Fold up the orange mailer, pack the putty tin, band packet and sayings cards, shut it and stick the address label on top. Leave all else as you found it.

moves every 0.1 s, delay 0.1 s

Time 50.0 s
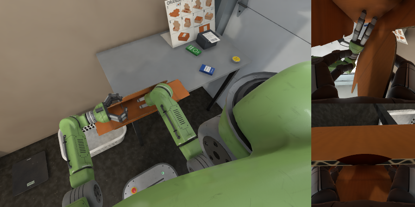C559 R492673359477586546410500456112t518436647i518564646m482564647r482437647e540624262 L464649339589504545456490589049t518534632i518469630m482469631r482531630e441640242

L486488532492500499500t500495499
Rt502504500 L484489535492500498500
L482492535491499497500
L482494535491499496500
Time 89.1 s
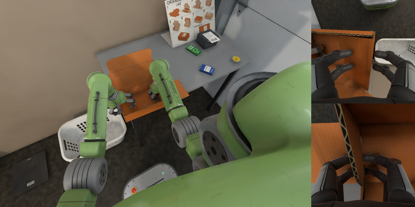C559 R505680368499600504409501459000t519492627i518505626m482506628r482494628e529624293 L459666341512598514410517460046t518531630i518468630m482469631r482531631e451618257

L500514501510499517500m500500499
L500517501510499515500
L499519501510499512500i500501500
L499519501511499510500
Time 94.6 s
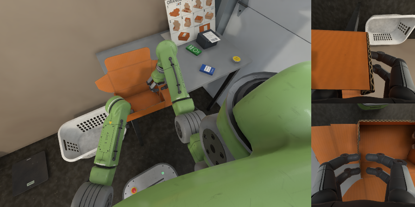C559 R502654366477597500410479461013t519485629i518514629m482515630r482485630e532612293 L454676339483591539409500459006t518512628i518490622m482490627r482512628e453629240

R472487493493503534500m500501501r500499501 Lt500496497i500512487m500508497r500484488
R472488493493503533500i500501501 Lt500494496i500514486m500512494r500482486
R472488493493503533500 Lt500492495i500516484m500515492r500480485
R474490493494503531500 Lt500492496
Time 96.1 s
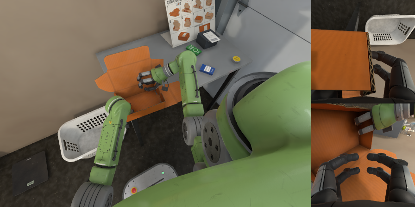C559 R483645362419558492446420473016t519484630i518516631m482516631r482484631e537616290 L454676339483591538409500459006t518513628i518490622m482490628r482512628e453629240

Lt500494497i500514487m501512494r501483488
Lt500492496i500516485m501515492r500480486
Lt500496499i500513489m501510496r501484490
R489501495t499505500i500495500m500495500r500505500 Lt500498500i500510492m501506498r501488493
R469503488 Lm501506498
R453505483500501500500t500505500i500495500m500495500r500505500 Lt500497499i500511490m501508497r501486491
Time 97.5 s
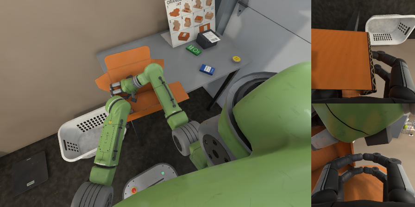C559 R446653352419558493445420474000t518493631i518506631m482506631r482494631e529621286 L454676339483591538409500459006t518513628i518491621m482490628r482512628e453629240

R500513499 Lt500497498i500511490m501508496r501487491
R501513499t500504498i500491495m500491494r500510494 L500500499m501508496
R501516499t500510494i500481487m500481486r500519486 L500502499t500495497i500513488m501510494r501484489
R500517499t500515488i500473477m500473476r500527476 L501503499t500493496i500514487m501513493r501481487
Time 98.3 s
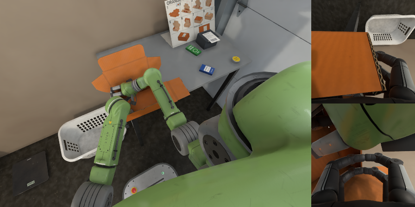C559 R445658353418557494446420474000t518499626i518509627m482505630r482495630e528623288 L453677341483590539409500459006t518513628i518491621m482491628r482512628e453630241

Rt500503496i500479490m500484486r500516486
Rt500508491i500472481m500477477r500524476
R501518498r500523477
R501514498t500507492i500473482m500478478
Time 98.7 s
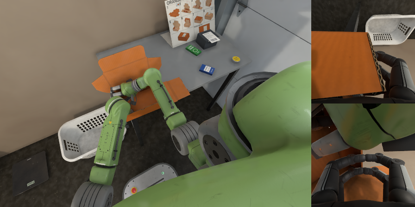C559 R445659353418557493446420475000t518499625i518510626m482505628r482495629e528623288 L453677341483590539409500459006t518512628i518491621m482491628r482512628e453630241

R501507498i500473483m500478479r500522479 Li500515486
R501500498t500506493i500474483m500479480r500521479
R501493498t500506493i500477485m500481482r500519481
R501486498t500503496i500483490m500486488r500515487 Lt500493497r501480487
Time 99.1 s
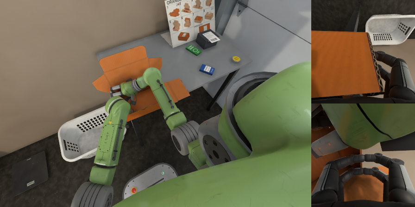C559 R446658352419558493445420475000t518497625i518508626m482505627r482495628e529623287 L453677340483590539409500459006t518512628i518491621m482491628r482512628e453630240

R502479500t500501498i500490494m500491493r500509492
R511480502t500498500i500496498m500497497r500504497 Li500516485
R525484504500498500500t500493505i500508505m500507504r500493504
R536488506500496500500t500492505i500508505r500493504 L501503499500499499500
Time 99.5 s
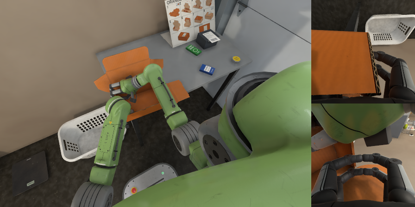C559 R448651352419558493445420474000t518493625i518504626m482505626r482494627e529621286 L453677340482590539409500459006t518513628i518491621m482491628r482512628e453629240

R541490507500495500500m500507504 L503500498500498499500
R542491507500496500500t500499501i500502501m500503501 L506498498500497499500
R542490506500496500500t500502500r500499500 L509498498500496500500
R533492503500496500500i500499500m500499500r500501500 L511498498501496500500t501494498i500514486m501513493r500482490
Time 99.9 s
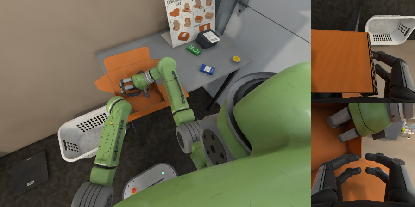C560 R466646355419558489447420471010t518486630i518512631m482513630r482488630e534618286 L455676339482591538410500456006t518513628i518491621m482491628r482512628e454629240

R517495501t500505496i500492494m500493494r500507494 L512499498501496500500t501498500i500510491m501507496r501487493
Rt500512491i500481485m500482486r500518486 L510500498500497499500i500509492r501488493
Rt500517487i500475478m500476479r500524479 L509501499500497499500t500498500
Rt500513491i500482486m500481486r500519486 L506501499m501507496
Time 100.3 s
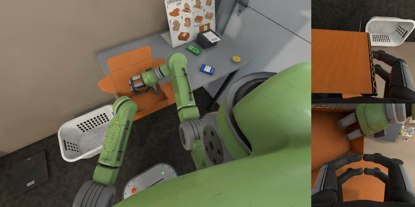C559 R472645355419558487448420470000t518492626i518504625m482506625r482494625e534617288 L459676339480590538412500452006t519513628i518491621m482490629r482512628e454629240

Rt501508496i500486491m500486492r500514492 L503501499500499500500m501507496r501488494
Rt501505498i500491495m500491496r500509496 Lm501507496r501488494
Rt501501500i500496498m500496499r500504499 Lt500495498i500511490m501510494r501486492
Rt500497502i500501501m500501502r500499501 Lt500493497i500513488m501513492r501483490
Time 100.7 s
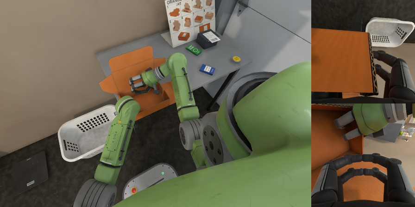C559 R472645355420558487448420470000t519493626i518504626m482506626r482494626e534617288 L460676339479590537413500450006t519513629i518491621m482490628r482512628e455629241

Rt500495502i500504501m500504502r500497501 L500500499t500496498i500507494m500507496r500491495
Rt500487503i500515504m500514504r500487503 Lt500501500i500501500m500501500r500499500
Rt500480504i500524504m500523504r500477504 L500499499i500499500m500499500r500501500
Rt500480503i500524503m500523503r500476503 Lt500502500i500498500m500498500r500502500
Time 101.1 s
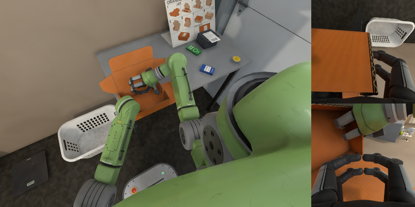C559 R472645355420558487448420470006t519487629i518509628m482510628r482490628e534617288 L460676339479590537413500450007t519514629i518491621m482490628r482512628e455629241

Rr500484501 L500496499t500502500i500497500m500497500r500502500
Rt500495500m500507500r500493500 L500490499t500503500i500497500m500497500r500503500
Ri500502500 L500483499t500504500m500496500r500503500
Rt500501500 L499478499i500498503m500494501r500503501
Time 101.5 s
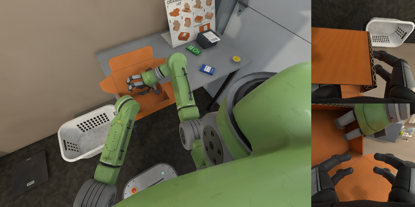C559 R472645355420558487448420470049t519467632i518532631m482532631r482468631e534617288 L461674339479590537413500450013t519517629i518488621m482487629r482515628e455628241

Rt500501499m500499500r500501500 L499473499t500502501i500496506r500503501
Rt500501499 L500469499i500495507m500496501r500503501
Rt500501499 L494468497499500500500t500501501i500495505r500503501
Ri500499500m500499500r500501500 L483470494497500501500t500500501i500496504m500498501r500502501
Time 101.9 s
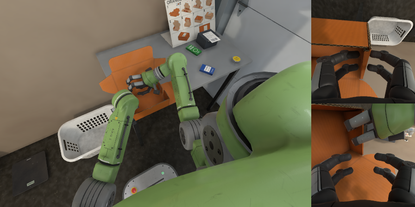C559 R472645355420558487448420470048t519468631i518532631m482532631r482468631e534617288 L460664339479590538413501450019t519520630i518484626m482482629r482518629e455625242

Rt500501500 L469477489494499502500r500501501
L454487484491499503500
L444495481489499503500
L441497480488498503500
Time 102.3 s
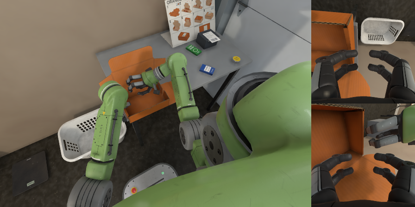C559 R472645355419558487448420470046t519469631i518531631m482531631r482469631e534617288 L449655335477592531413495450023t519520631i518481630m482480630r482520630e453622243

L442496480489498503500
L442497480489499504500e487498508
L442497480489499504500
L442497480488499504500
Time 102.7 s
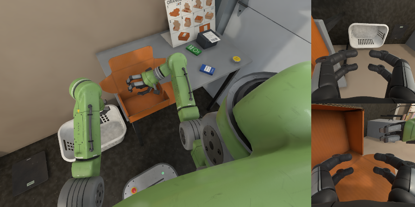C559 R472645355420558487448420470046t519469631i518531631m482531631r482469631e534617288 L424653327473595516415484451023t519520631i518481630m482480630r482520630e448619244

R493499491501495495500 L442496480488498504500
R481501476504485486500 L442497480489498504500
R471500465506477479500 L442497481489499504500
R467500460506474477500 L442497480489499504500
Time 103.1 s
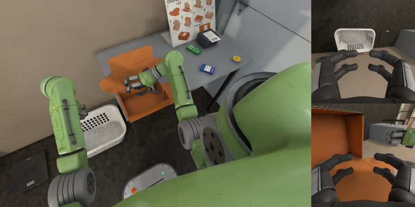C559 R469645351426565481444426463046t519469631i518531631m482531631r482469631e532615288 L400652319469595500416472453023t519520631i518481630m482480630r482520630e441617249

R467500459506474476500 L441497480489499504500
R468500460506474476500 L442497480489499504500
R475499469505480482500 L455497485491499504500
R488499483503489491500 L477498492
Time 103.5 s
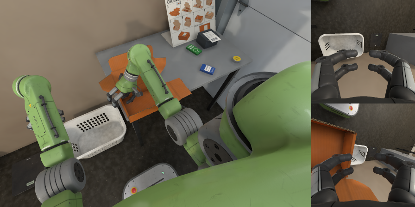C559 R457646335462586467442450436046t519469631i518531631m482531631r482469631e521607292 L376651310465592484418462457023t519520631i518481630m482480630r482520630e433614255

hold
hold
hold
hold
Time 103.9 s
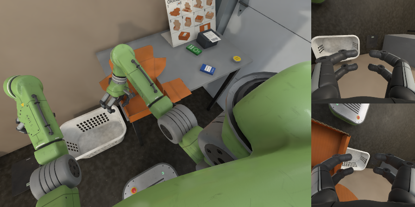C559 R454646331473590466444456429046t519469631i518531631m482531631r482469631e518605292 L370650308463591480419458458023t519520631i518481630m482480630r482520630e431614256

R499500500
R499501500
hold
hold
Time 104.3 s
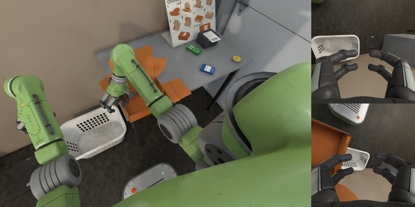C559 R454646331473590466444456429046t519469631i518531631m482531631r482469631e518605292 L370650309463591480420458458023t519520631i518481630m482480630r482520630e431614256

hold
B499498500
R501499500 B499491500
B498481500
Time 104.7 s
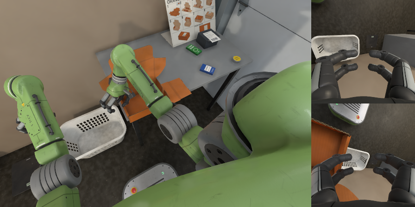C559 R454646331473590466444456429046t519469631i518531631m482531631r482469631e519605293 L370650309463591481420458458023t519520631i518481630m482480630r482520630e432614256

B496471500
B495462500
L505497500 B494454500
B493446500
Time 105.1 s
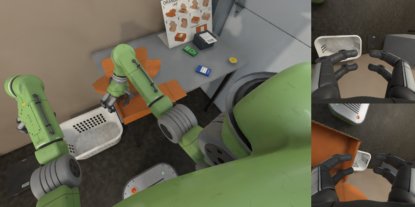C559 R455646331473590466444456429046t519469631i518531631m482531631r482469631e521605294 L371650309463591481420458458023t519520631i518481630m482480630r482520630e434614257

B492440501
B492436501
B492433500
B492432500
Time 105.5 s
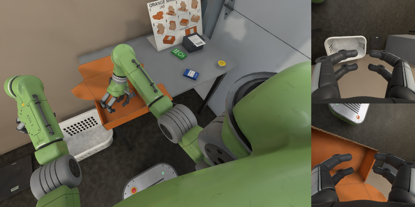C559 R454646331473590466444456429046t519469631i518531631m482531631r482469631e521605294 L370650309463591481420458458023t519520631i518481630m482480630r482520630e434614257

B492432500
B492434500
B492437500
B493442501
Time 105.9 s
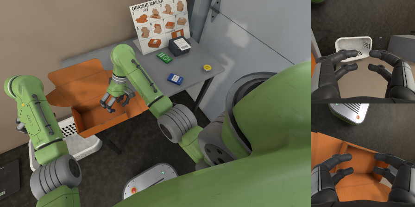C560 R453646331472590466444456429046t519469631i518531631m482531631r482469631e517605292 L370650308463591480420458458023t519520631i518481630m482480630r482520630e430614256

B493448500
B494456500
B495465500
B497474500
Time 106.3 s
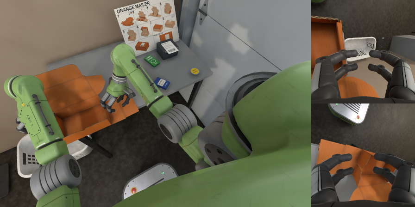C560 R453646331472590466445456430046t519469631i518531631m482531631r482469631e518605293 L370650308462590480420457458023t519520631i518481630m482480630r482520630e431614256

B498484500
B499493500
hold
hold
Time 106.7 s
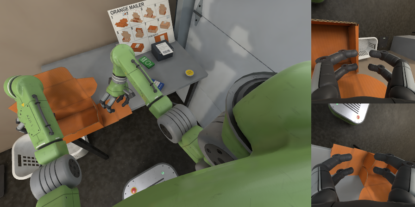C560 R453646331472590466444456429046t519469631i518531631m482531631r482469631e516605292 L370650308462591480420458458023t519520631i518481630m482480630r482520630e429614255

hold
hold
hold
L502502500t500496500i500503500m500503500r500497500
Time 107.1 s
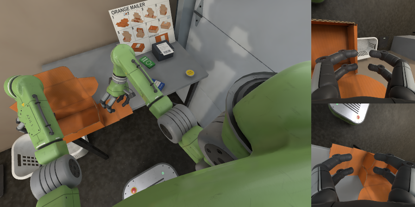C559 R454646331473590466444456429046t519469631i518531631m482531631r482469631e518605293 L370650309463591481420458458023t519520631i518481630m482480630r482520630e431614256

L502505500t500494500i500505500m500505500r500495500
L502506500
R502502499500501500500 L502506500t500497500i500505500m500505500r500495500
R510514503498508503500 L503507500500501500500t500498500i500505500m500505500r500495500
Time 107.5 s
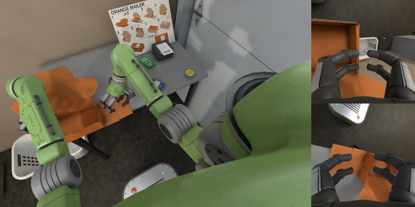C559 R454646331472590466444456429046t519469631i518531631m482531631r482469631e518605293 L371652309463591480420458458014t519515631i518484630m482484630r482516630e431615256

R519527506496515505500 L503508500t500498500i500505500m500505500r500495500
R524534508495519506500 L503509500t500497500i500505500m500505500r500495500
R524535508495520506500 L502510500t500496500i500505500m500505500r500495500
R524536508495520506500 L501511500t500496500i500505500m500505500r500495500
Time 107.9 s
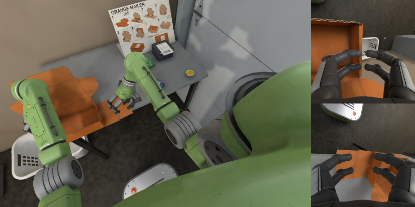C559 R460657334460586468434449445046t519469631i518531631m482531631r482469631e526615287 L371656309462591481419458459005t519511631i518491630m482490630r482510630e431617255

R522533507495519506500 L500510499t500496500i500505500m500505500r500495500
R514521504497512504500 L500509499t500496500i500503500
L500511499t500498500i500501500m500501500r500499500
L500515499t500497498i500505497m500505497r500494497
